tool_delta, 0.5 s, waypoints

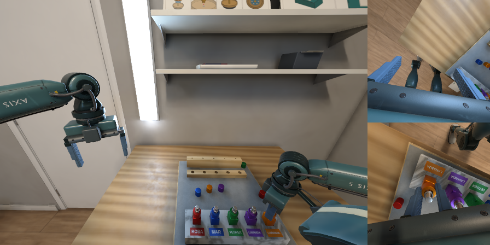R 302 452 263, 0 100 0, -82 0 -58, 27. L -246 246 304, 0 100 0, 91 0 41, 110. Base. Camera 550, 0 40 92, 100 0 0

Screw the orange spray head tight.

R500500500500500627494 L500500500 B500500500
